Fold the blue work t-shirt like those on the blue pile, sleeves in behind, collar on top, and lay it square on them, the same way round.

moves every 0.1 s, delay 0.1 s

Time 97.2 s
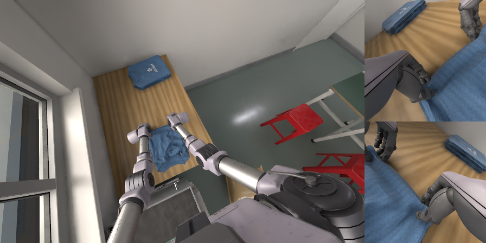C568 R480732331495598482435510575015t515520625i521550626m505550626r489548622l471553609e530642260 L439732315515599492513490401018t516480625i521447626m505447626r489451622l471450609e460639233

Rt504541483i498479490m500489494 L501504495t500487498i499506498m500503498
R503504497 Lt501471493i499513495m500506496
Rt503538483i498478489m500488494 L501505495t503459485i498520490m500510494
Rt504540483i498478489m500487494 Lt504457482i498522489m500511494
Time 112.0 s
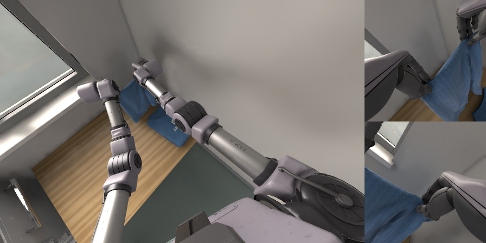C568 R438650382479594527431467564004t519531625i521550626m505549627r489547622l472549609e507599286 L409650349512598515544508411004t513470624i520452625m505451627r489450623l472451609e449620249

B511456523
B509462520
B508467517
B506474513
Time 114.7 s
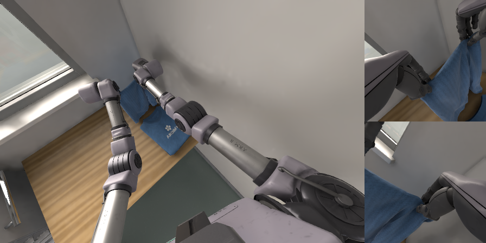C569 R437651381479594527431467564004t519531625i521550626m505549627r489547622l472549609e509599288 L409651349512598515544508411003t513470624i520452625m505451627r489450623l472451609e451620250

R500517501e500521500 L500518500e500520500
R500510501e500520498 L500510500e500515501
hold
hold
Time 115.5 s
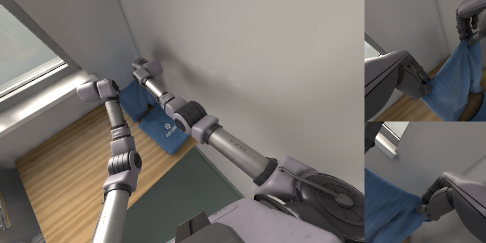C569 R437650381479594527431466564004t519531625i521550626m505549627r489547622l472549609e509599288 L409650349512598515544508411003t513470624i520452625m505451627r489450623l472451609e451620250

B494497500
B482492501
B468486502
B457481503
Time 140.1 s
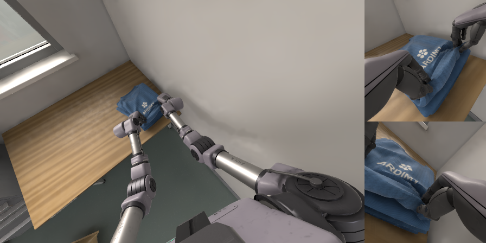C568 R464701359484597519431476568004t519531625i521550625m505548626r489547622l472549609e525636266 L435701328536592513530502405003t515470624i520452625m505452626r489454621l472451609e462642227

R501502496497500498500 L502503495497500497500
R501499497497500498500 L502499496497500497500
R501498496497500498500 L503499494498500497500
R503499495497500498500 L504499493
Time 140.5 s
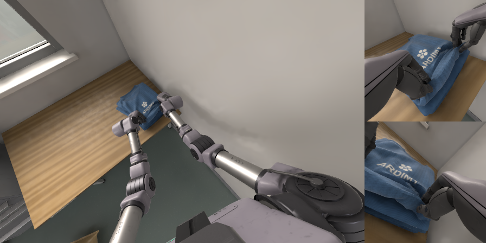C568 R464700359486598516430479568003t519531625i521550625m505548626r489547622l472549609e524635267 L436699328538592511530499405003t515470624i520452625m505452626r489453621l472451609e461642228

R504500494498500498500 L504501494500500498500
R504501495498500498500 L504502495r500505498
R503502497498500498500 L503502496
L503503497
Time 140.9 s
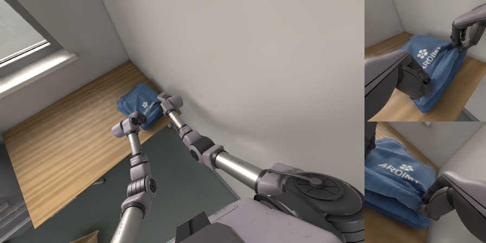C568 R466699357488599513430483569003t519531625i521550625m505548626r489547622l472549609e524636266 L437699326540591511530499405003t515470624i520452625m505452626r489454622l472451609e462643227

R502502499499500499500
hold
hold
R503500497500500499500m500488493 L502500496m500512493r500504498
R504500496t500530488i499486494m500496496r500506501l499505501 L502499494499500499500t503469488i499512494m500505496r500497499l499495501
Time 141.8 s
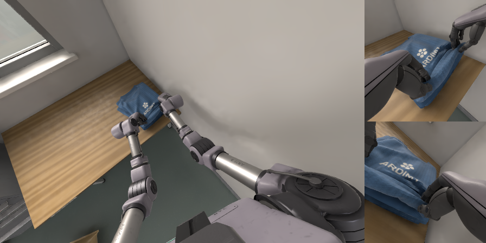C569 R468699356492599510429487569012t516532624i521558626m505559627r488560622l469563611e524637265 L438698323543590509530495405012t516468624i521441626m505440626r488438623l468436611e463644225

R504499496494500494500t499492500i501514497m500509499l499504499 L503497495494501494500t500508500i501492498m500491498r499492499l499496498
R504499496493501494500t500499500i501509498m500502500 L503498495494500494500t500501501i500498500m500499500
R504499496494501494500 L504499495493500493500t500498501m500502501r500498500
R504499496494500494500i500502501 L504499495493500493500l500499500
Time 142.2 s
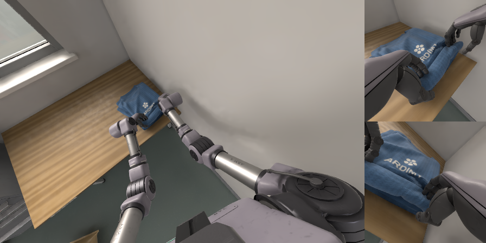C569 R470699353501600502429500570044t515518624i523579623m505575625r487575621l466574610e523635266 L440697320550586501528484405044t515482624i523424625m505423624r487425621l466426609e461643226

R504499496494500494500i500500501 L504499495493501495500i500501500m500502500r500501500
R505499496494500494500i500498502 L505499495492501497500
R505499496494500494500i500497501 L505498495492501498500
R505499496494501494500i500496501 L505498495493501498500m500501500
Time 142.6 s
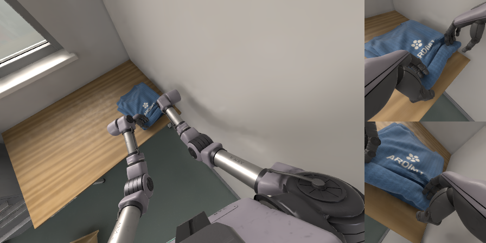C569 R472698351510599493430512570043t515519624i523580624m505575625r487575621l466575610e522633269 L442696318557582491526472408040t515481625i523425625m505425625r487425621l466424609e459641229

R504499497495501495500 L504500495495501499500
R503499497496500496500i500497500 L504501496
R503500497 L504501497500501500500
R502500498i500498500 L503501497
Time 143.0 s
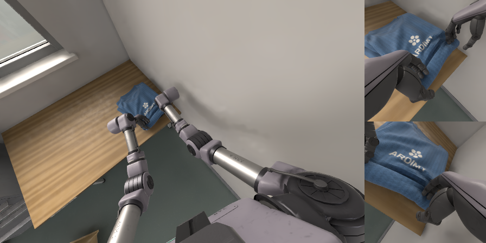C569 R474698349517597485431522569041t515519624i523576625m505574625r487575621l466575610e520630271 L444696316558580485525465410040t515481625i523426625m505426625r487425621l466425609e460640230

R502501498
L501500499
R500498500m500501500 L500496500
R500494500 L500493499501501501500m500499500
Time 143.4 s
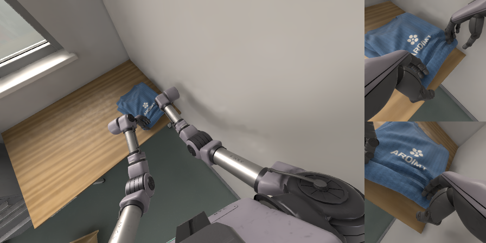C569 R475698349517597485431523569040t515519624i523574625m505574625r487575621l466575610e521631270 L445696315558580485524465409039t515481625i523426625m505426625r487425621l466425609e460641229

R499489501 L498489498502501503500
R497484502501500501500 L495485497502501504500
R494481504 L490481496502501504500
R493480506501500501500 L486480494503502504500
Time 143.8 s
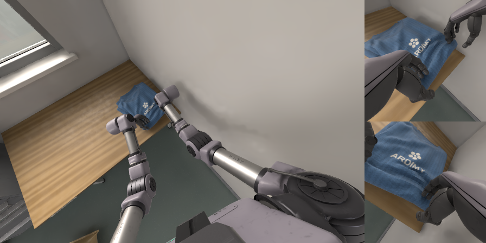C569 R475693349517598486431522569040t515519624i523574625m505575625r487575621l466575610e520631270 L444691314555583486524468408040t515481625i523426625m505426625r487425621l466425609e462642228

R491480508 L483481492503502505500
R490482508501500501500 L482482491502501504500
R492488506 L485487493501500503500
R494491505 L489491495501500502500
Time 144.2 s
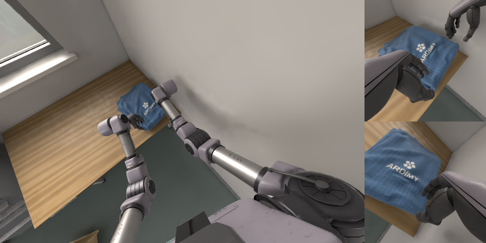C569 R471685352515598487431520570040t515519624i523574625m505575625r487575621l466575610e518628272 L437683311549587488524474407040t515481625i523426625m505425625r487425621l466425609e460643225

L495496497
R499499501
hold
hold
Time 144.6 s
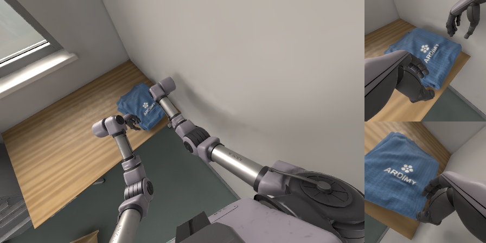C569 R469683354515598487431520570040t515519624i523574625m505575625r487575621l466575610e517626273 L434681310547588489525475406040t515481625i523426625m505425625r487425621l466425609e459644224

B501500500
B507502500
B519505501
B532509502
B544512503
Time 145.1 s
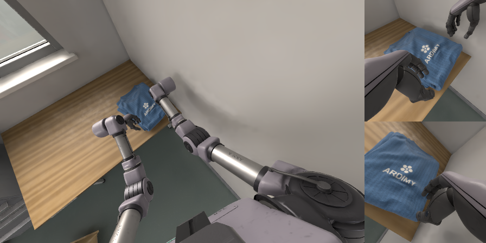C569 R470683353515598487431520570040t515519624i523574625m505575625r487575621l466575610e517626274 L434681309547587489525475406040t515481625i523426625m505425625r487425621l466425609e459644225

B552514503
B557515503
B560517503
B557516504
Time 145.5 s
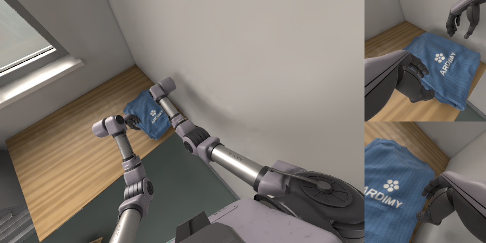C569 R470683353515598487431520570040t515519624i523574625m505575625r487575621l466575610e517626274 L434681309547587489525475406040t515481625i523426625m505425625r487425621l466425609e459644224

B554515504
B547513503
B535509502
B523506501
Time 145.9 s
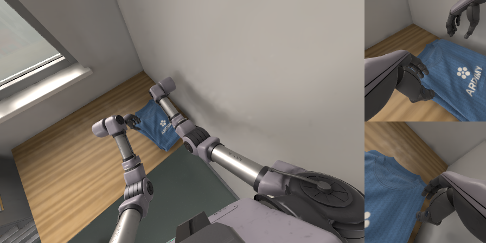C568 R469683354515598487431520570040t515519624i523574625m505575625r487575621l466575610e517626273 L433680310547588489525475406040t515481625i523426625m505425625r487425621l466425609e459644224

B509503500
hold
hold
hold
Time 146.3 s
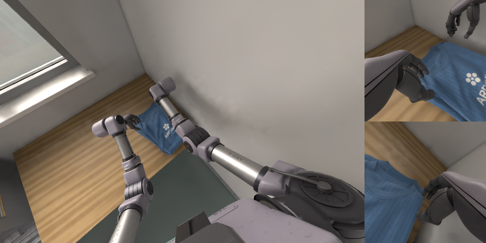C569 R469683354515598487431520570040t515519624i523574625m505575625r487575621l466575610e517626274 L434681310547587489525475406040t515481625i523426625m505425625r487425621l466425609e459644224

hold
hold
hold
R500502499 L501502501499500500500
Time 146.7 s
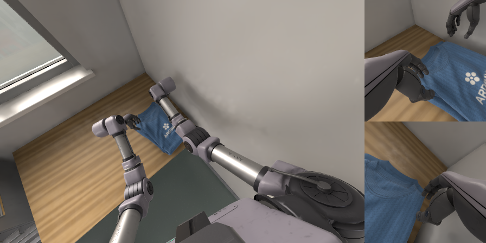C569 R469683354515598487431520570040t515519624i523574625m505575625r487575621l466575610e517626273 L434681310547587489525475406040t515481625i523426625m505425625r487425621l466425609e459644224

R500504499 L502504501498500501500
R501508498501501501500 L503507502497500502500
R501510497501501502500 L504510504495501503500
R501513496501501502500 L505513504494501504500
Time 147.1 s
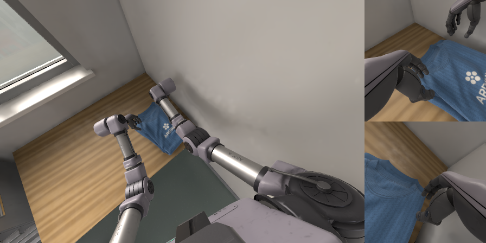C569 R469685353515598488431519570040t515519624i523574625m505575625r487575621l466575610e517627273 L435682310546588487525473407040t515481625i523426625m505425625r487425621l466425609e460643226

R501514496502501502500 L505513505494500504500
R501515495502501502500 L506515504493500504500
R501514495501501502500 L505515504493501504500
R501514496501501502500 L505514505493501504500
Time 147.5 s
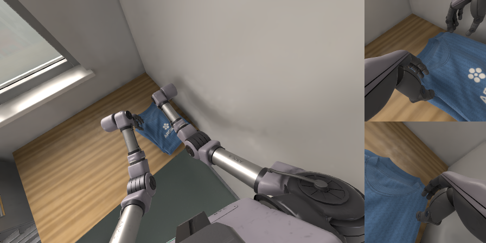C569 R470691351511599490432515571040t515519624i523574625m505575625r487575621l466575610e519630270 L437689312541588477526465410040t515481625i523426625m505425625r487425621l466425609e462640230

R501514497502501502500 L506514505493501504500
R501515496502501502500 L506514504494500504500
R501512496501501502500 L505512504495500503500
R500508497 L503508503496500502500
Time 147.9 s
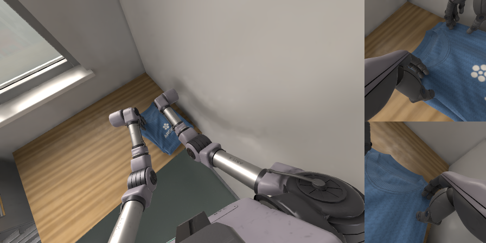C569 R470697350508599492432512573040t515519624i523574625m505575625r487575621l466575610e520633267 L439695313536588468527457414040t515481625i523426625m505425625r487425621l466425609e463636236

R500505499 L501505502498500502500
R500503499
hold
hold
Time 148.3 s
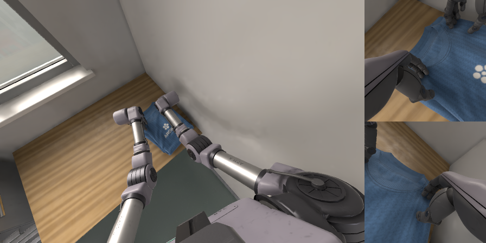C569 R470699349507599492433511573040t515519624i523574625m505575625r487575621l466575610e521633267 L439697314534587465528455415040t515481625i523426625m505425625r487425621l466425609e463635238

Rm500499500
hold
hold
hold
R500500499 L501500500
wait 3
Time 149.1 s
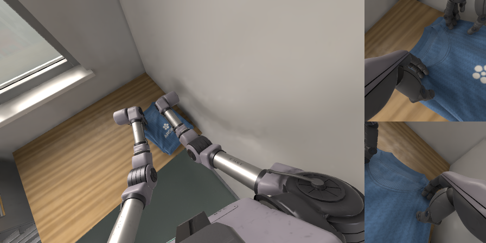C569 R470699349507599492433511573040t515519624i523574625m505574625r487575621l466575610e521634266 L440697314534587465528455415040t515481625i523426625m505425625r487425621l466425609e463635238

hold
L500501499
hold
R501501500 L500501499
L501501500
R500502500
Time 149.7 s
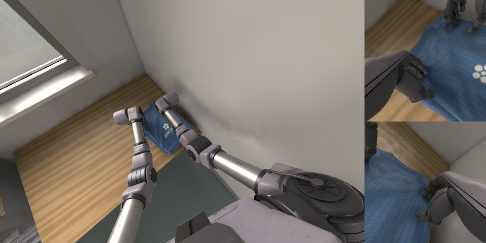C569 R470700349507599492433511573040t515519624i523574625m505574625r487575621l466575610e521634266 L440698314534587465528455415040t515481625i523426625m505425625r487425621l466425609e463635238

L501501500
R500501500 L500501499
Ri500501500m500501500
R501502499
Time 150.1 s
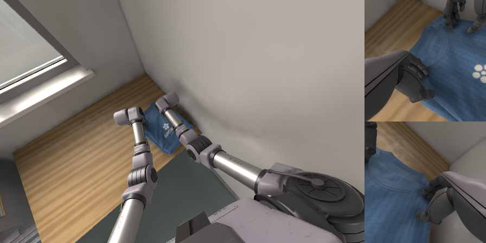C569 R470700349507599492433511573040t515519624i523574625m505574625r487575621l466575610e521634266 L440698314534587465528455415040t515481625i523426625m505426625r487425621l466425609e464635237

L501501500
R500502500
hold
hold
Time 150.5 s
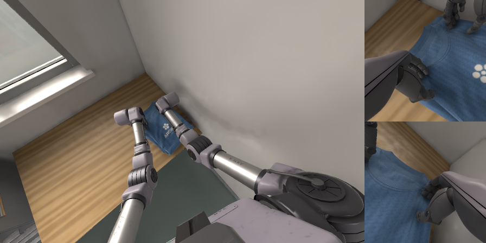C569 R470701349507599492433511573040t515519624i523574625m505574625r487575621l466575610e521634267 L440698314534587465528455415040t515481625i523426625m505426625r487425621l466425609e464635237

L500501499r500501501
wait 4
R500501499 L501501499r500500499
R500502499
Rt500500501i500501501
L500501500r500499500
R500501500 Lm500500501
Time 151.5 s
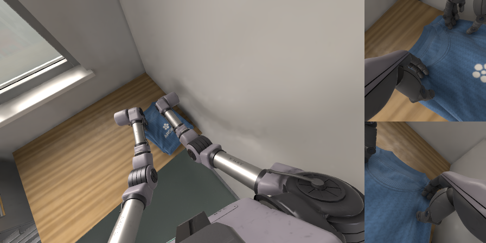C569 R470701349507599492433511573040t515519624i523574625m505574625r487575621l466575610e521634266 L440698313534587465528455415040t515481625i523426625m505426625r487426621l466425609e464635237

R500501501i500501500 L500501501
R499501501 L499502501
R498501502 L498501502
R497502503t501500499 L498501503m500499500
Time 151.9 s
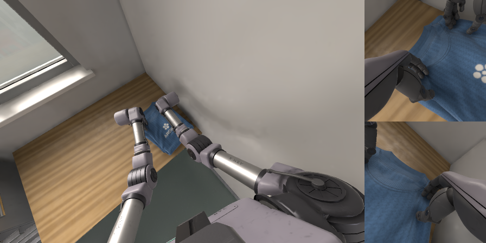C569 R470701349507599492433511573040t515519625i523573626m505574625r487575621l466575610e521633267 L440699314534587465528455415039t515481625i523426625m505427626r487426621l466425609e463635238

R497501504 L498502504
R497500504i500503500 L497502505m500498500r500498501
R497501504i500504500m500501501 L497501505
R496501505 L497502504m500496501
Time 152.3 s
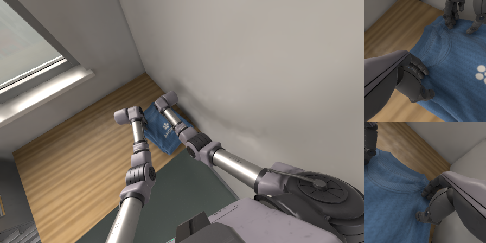C569 R469701350507599492433511573040t516519624i523572625m505574625r487575621l466575610e520631269 L439699315534587465528455416038t515481625i523426625m505428625r487427621l466425609e462633239

R496501505t500501500i500505501 L497502504r500496501
R496501504501501500500 L496502505m500495501
R497501504 L496502505r499494501
R496501504500500500500t499502500 L496502504m500494501r499493501
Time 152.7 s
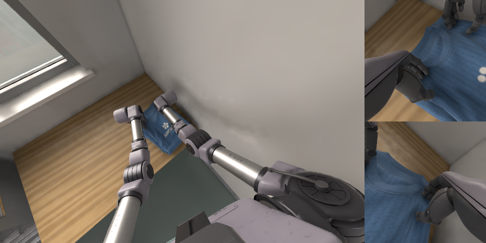C569 R467701352507599492433511574040t516519624i523573625m505573625r487575621l466575610e519629272 L438700317534587465528455416038t515481625i523426625m505428625r487428621l466425609e460631241

R496501505i500505500m500502500 L496502505m500493501
R496501505 L496502505i500499500r499492501
R497500504m500503501 L497502504m500493502r499492501
R498501503m500503501 L498502503m500493502r499492501
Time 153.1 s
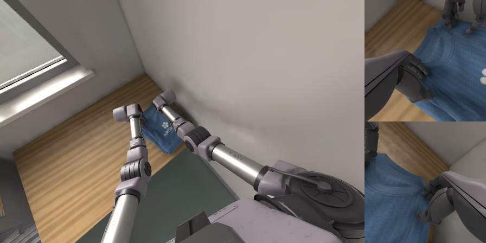C569 R466701354507599492433511574039t515520624i523574625m505573625r487575621l466575610e518626275 L437700319534587465529455416039t515481625i523426625m505427624r487428621l466425609e458629244

L498503502m500492502r499492501
hold
R500501501 L499502500r499492501
Ri500501500 Lm500491502
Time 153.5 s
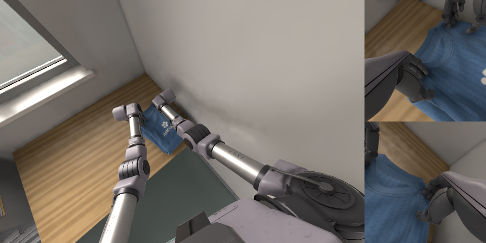C569 R465701355507599492433511574041t515520624i523577625m505574625r487575621l466575610e517624276 L436700320534587465529455415039t515481625i523426625m505427625r487426621l466425609e457627245

Rt500499500i500500501
Ri500499500
Ri500499500 Lr499492502
Ri500499500m500502500 Lm500491503
Ri500499500
Ri500498500
Rt501500500 Lm500491502
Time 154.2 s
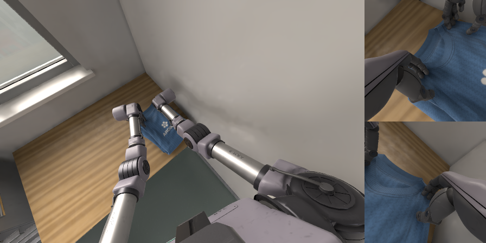C569 R465701355507599492433511574041t516519624i523575626m505575625r487575621l466575610e517624277 L436700321534587465529455415040t515481625i523425625m505426625r487425622l466425609e457627245

hold
Ri500498500
hold
Lr499493501
Rt500501500 Lm500490502
hold
hold
Rt499500500 Lr499493500
Ri500498499
hold
Rm500501501
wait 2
Lr500495501
hold
Ri500500501
Lm500489501
hold
Rm500501500 Lr500496501
Lm500490502
Lm500491502r500496502
Ri500501499
R500500499t500498500i500503499m500503500r500502500l500502500 L500502499t500502499i500498500m500489502r499494501l500498500
R500498499m500504500 L500499499
